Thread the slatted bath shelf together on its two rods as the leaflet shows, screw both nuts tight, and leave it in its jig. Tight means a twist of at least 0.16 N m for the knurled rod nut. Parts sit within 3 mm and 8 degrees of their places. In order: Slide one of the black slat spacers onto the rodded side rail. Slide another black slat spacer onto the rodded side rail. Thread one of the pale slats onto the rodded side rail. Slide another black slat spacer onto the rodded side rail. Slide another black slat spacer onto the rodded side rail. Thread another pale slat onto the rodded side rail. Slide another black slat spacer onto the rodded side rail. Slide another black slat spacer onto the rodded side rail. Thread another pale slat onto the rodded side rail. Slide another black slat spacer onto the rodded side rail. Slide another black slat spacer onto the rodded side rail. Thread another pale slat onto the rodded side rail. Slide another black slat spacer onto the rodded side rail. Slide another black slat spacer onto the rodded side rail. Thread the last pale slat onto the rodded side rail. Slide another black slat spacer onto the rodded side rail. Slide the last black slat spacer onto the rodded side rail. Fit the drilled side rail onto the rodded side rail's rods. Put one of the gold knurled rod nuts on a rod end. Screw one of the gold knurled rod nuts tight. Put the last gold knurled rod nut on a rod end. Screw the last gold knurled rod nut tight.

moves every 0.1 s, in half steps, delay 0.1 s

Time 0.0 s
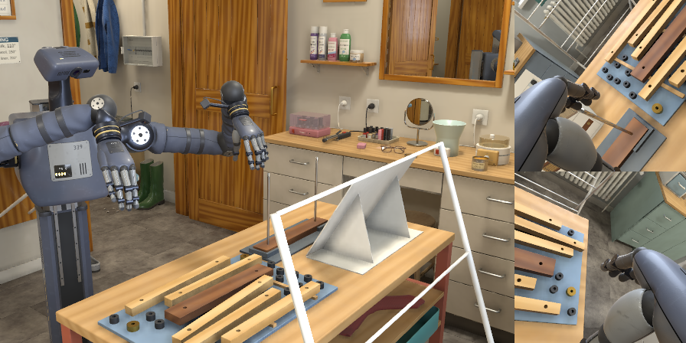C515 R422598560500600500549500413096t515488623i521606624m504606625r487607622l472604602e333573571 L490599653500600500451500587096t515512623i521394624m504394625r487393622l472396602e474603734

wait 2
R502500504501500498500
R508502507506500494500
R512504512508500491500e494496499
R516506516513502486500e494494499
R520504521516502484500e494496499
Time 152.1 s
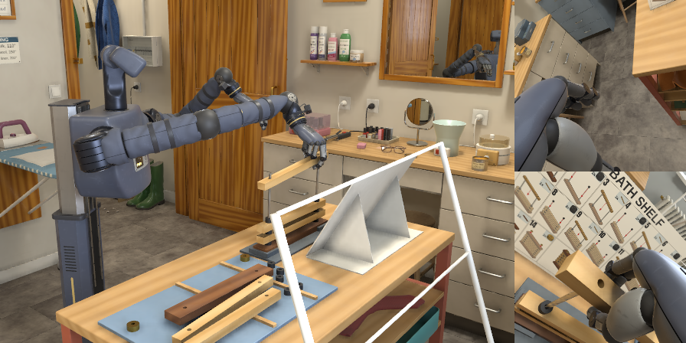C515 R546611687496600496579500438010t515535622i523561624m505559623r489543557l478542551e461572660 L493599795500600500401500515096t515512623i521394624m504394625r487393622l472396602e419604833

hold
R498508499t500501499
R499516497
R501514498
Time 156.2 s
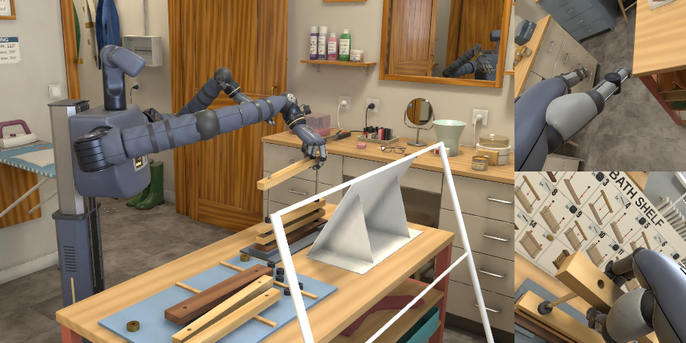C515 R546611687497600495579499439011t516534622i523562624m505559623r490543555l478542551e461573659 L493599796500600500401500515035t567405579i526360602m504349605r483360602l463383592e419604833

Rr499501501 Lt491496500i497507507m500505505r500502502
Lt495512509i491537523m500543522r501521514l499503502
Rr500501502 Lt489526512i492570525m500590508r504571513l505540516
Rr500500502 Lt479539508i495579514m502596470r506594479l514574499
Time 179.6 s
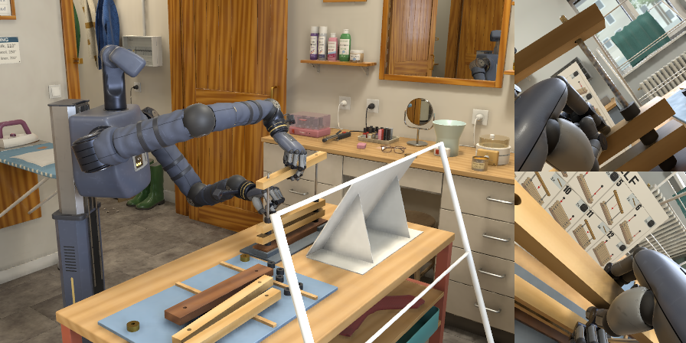C515 R527615667490599488577500436006t515536625i524560626m507555626r490540566l479540560e459564628 L514642651548564440460577550000t521456580i517449625m506456574r490460566l478461560e444659757

Rt502516493i498489496m499493495r500500497 Li499497500
R500500500t502517493l501500497 Li499497500
Rr500500497
Ri499493498l501501498
Rl500500498
Rr499500497l500500498
hold
Rl500500498
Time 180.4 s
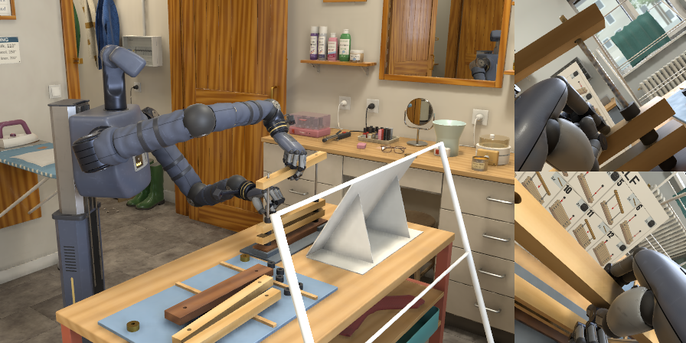C515 R527615667490599487577500436002t516538624i524558625m506552624r490542561l479540555e459564628 L514642651548564440460577550000t521456580i517449625m506456574r490460566l478461560e444659757

Rr500501497l500501498 L501500503i499498500
L500492504
L497486510
Rt500515495m500496499r500501497l500501498 L491484516i499497500
L481486528i500499500
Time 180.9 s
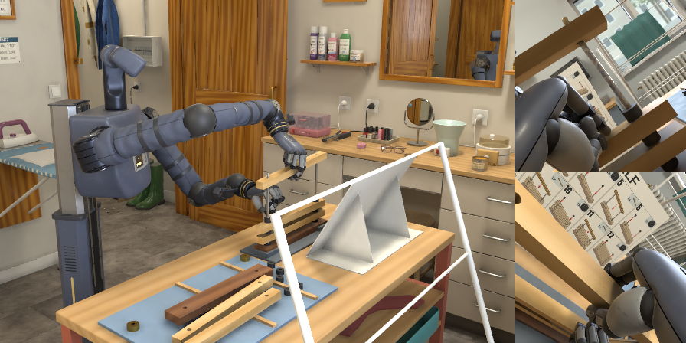C515 R527615667490599488577500437002t516538624i524557625m506552624r490543559l479541553e459564628 L513640652548565440460576550000t521456580i517451625m506456574r490460566l478461560e445658759

Rt500512496i499495498m500497499r500500498 L473490542i500501500
Rt500504499i500498500m500499499r500499501l500500501 L469490561
Rt500499500i500501500m500501499 L471490578
Rt500498500i500502500m500502499 L492484590501504505500
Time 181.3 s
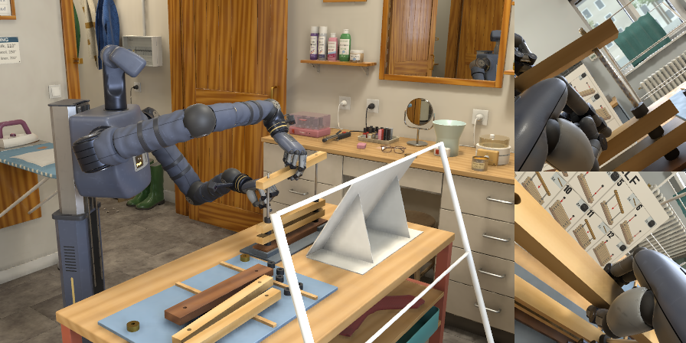C515 R527615667490599488577500436004t516537624i524558625m507553624r490543558l478541552e459564628 L508638663548564440460576550000t521456580i517452625m506456574r490460566l478461560e441659771

Rt500497500i500503500m500503500 L517480598504508509500
Rt500497500i500504500m500504500 L540476598505510512500
Rt500493500i500508500m500512501r500498503l500500502 L551474595506510513500
Ri500505500m500510501r500498504l501498505 L558470592506510513500
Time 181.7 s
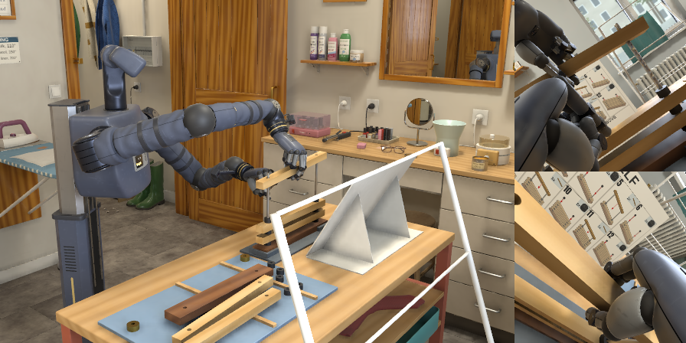C515 R527615667490599488577500436011t516533624i524562625m507557624r490543559l478541552e459564628 L512634683540569440458572555000t521456580i517452625m506456574r490460566l478461560e448642794

Rr500500505l500499503 L562466589505510512500
R502500501r500499503l500500503 L564464581504508514500e522394561
R505500503r500500502l500500502 L563462574504506514500e514438527
R506500506i499500500r500499501 L563458567505508515500e515470502
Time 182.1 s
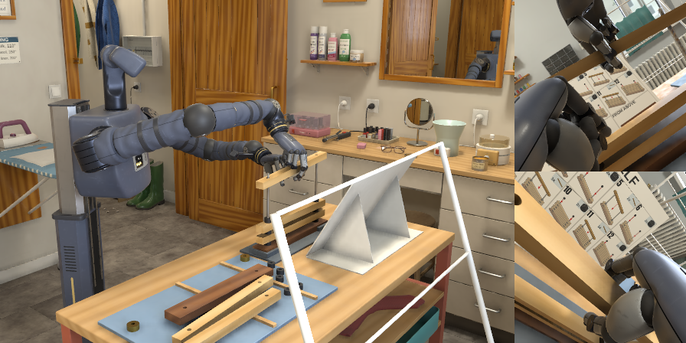C515 R528615668490599488577500436023t516528624i524567625m507566625r490541564l478540557e459564629 L525627701530575441455566560000t521456580i517452625m506456574r490460566l478461560e453621807

R508498507r500499501 L566452566505510512500e523478488
R509498508r500499501l501500501 L569442556505510512500
R508498507m500501500 L569434545505510512500
R506498506l500499501 L562422513505508507500
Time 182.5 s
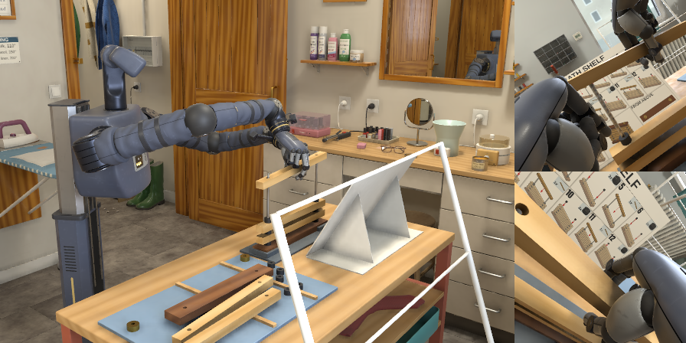C515 R529614669490599488577500436023t516528624i523567625m507566625r490540566l479540558e460564632 L539616715519579442453560565000t521456580i517452625m506456574r490460566l478461560e460616803

Rl500499501 L551414481
R502500501 L540422456502500501500
L530438448
L525468445
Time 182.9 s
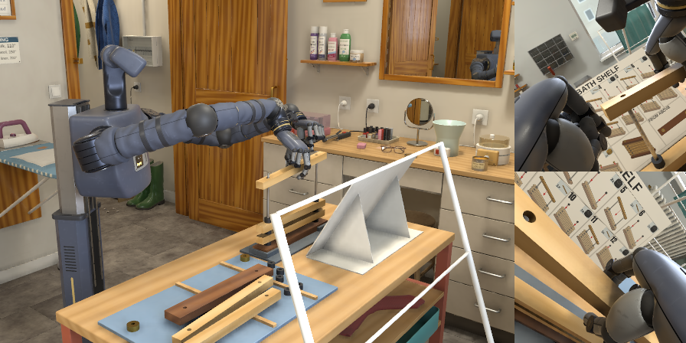C515 R530614670490599488577500436024t516528624i523567625m507567625r490540566l478539559e460565633 L549600710515580442454557568000t521456580i517452625m506456574r490460566l478461560e471606791

L521496445
L515512451e514496469
L509512464
L505508480
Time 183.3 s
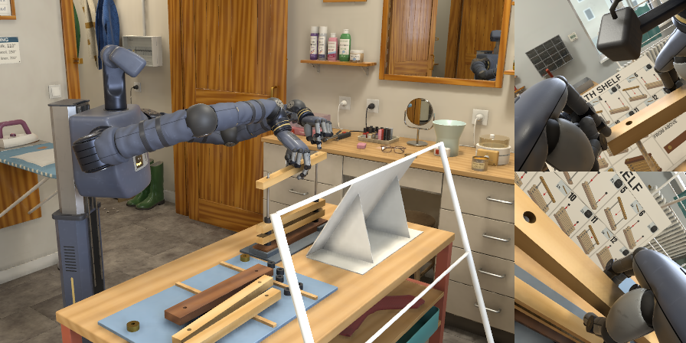C515 R530614670490599488577500436024t516528624i523567625m507567625r490540566l478539559e460565633 L553599700515580443453557568000t521456580i517452625m506456574r490460566l478461560e475605783

hold
hold
hold
hold
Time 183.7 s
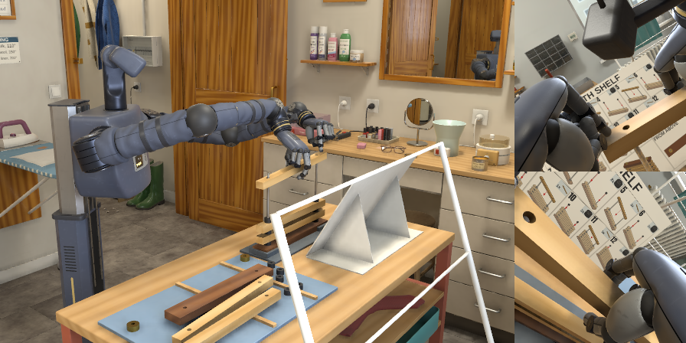C515 R530614670490599488577500436024t516528624i523567625m507567625r490540566l478539559e460565633 L553600698516580443453557567000t521456580i517452625m506456574r490460566l478461560e475605782

hold
hold
R497498501
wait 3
Rt499504500i500496500m500496500 L498502499
L498504499
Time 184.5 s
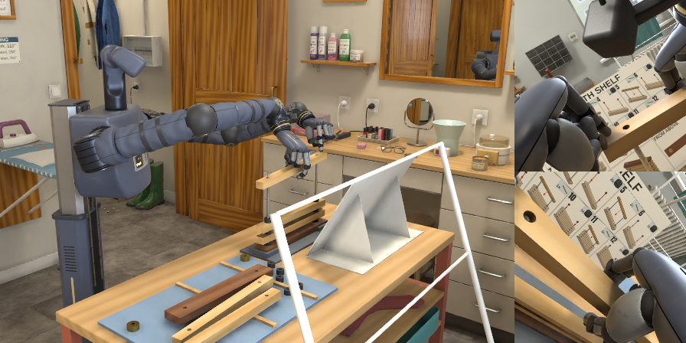C515 R530614670490599488577500436024t516528624i523567625m507566625r490540566l478539559e460565632 L553600698516580443453557567000t521456580i517452625m506456574r490460566l478461560e475605782

Ri500495500m500496500
Rt500503500i500495500m500496500
Rt500503500i500495500m500496500 L500500500
Rt500503500i500495500m500496500
